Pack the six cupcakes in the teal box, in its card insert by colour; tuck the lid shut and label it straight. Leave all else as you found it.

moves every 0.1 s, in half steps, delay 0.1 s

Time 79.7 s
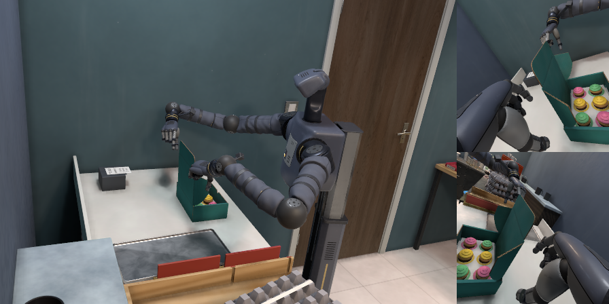C521 R452674710521591463491464407048t515503624i515590626m506543574r490540566l479539560e520654762 L487674625489591540573535441048t515497625i515410625m507456574r490460566l478461560e563650532

R501512457500496469500 L473512532524504479500
R520514455500498475500 L486512548519504484500
R533514459501498482500 L494512554513502489500
R538512466499498487500 L501510554511502490500
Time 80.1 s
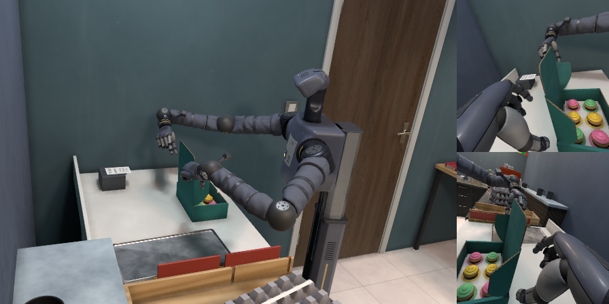C521 R453676702539584463486466407048t515503624i515590626m506543574r490540566l479539560e512651748 L482676631501584553576534444048t515497625i515410625m507456574r490460566l478461560e556655537

R532508471499500489500e514522518 L501508546508502492500
R520504480 L499506527
L500502508
hold
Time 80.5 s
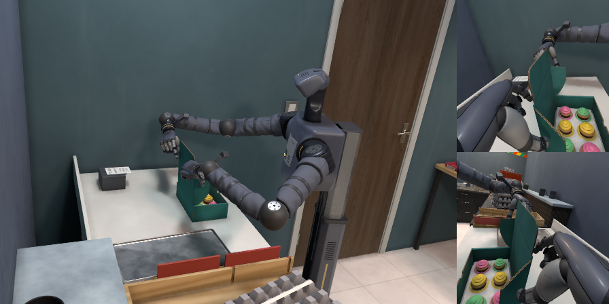C521 R460678696546581463484467407048t515503624i515590626m506543574r490540566l479539560e515656751 L482678641507581558577533445048t515497625i515410625m507456574r490460566l478461560e551658541

hold
R511498490500500498500 L503498513
R523498481 L505498528
R527500476 L503498538500500498500e478498515
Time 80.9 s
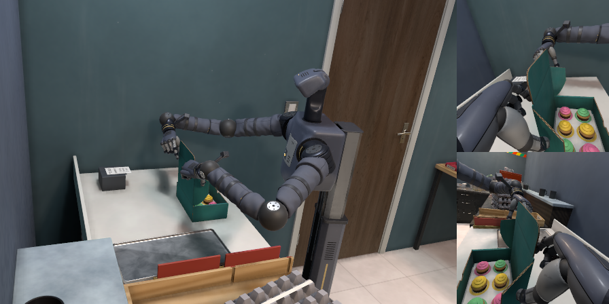C521 R461678694546581463484467407048t515503624i515590626m506543574r490540566l479539560e515657752 L482678643506581558577533445048t515497625i515410625m507456574r490460566l479461560e550659542

R526500472500500502500 L498500541500500500500e475498518
R527504474496500509500 L500504539498498508500
R531508483492500516500 L510508535494498517500
R538514497490500524500t500504501 L526512527489500526500
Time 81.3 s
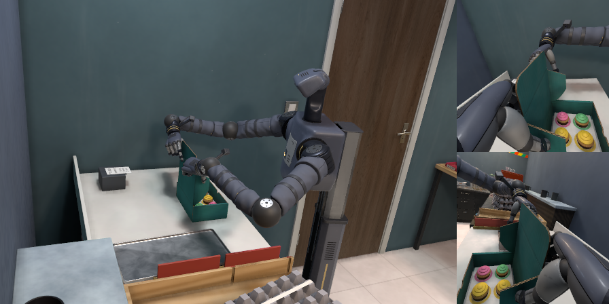C521 R467678689542582462485465408051t516501624i515590626m506543574r490540566l479539560e519661756 L483678651503582557576535445051t516499624i515410625m507456574r490460566l479461560e546659545

R541516510486500530500t499504501 L536516522488500532500t499496500
R541518517485500533500t499504501 L539520518487500534500
R539520516485500533500 L539520516485500533500
R537524516485500533500t498503500 L537522516485500533500t498497500
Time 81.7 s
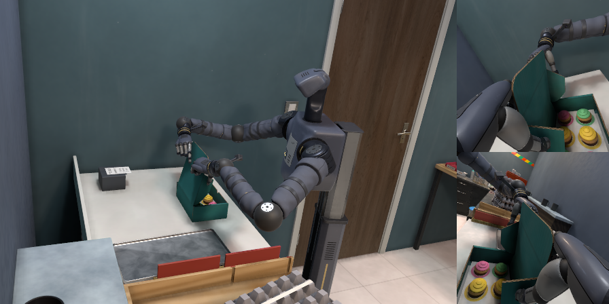C521 R475681691523586454495454411049t516503625i515590626m506543574r490540566l479539560e529668766 L490681655484586549566546441049t516497624i515410625m507456574r490460566l478461560e547662546

R535526515486500531500t498503500e559522542 L535526515487500534500t498497500m499500500
R532528512488498524500t498503500e551516534 L532528512492500525500
R526532511492498515500 L529532509494500515500t498497500
R522536512496500507500m500501500 L523536508496500507500t498497501
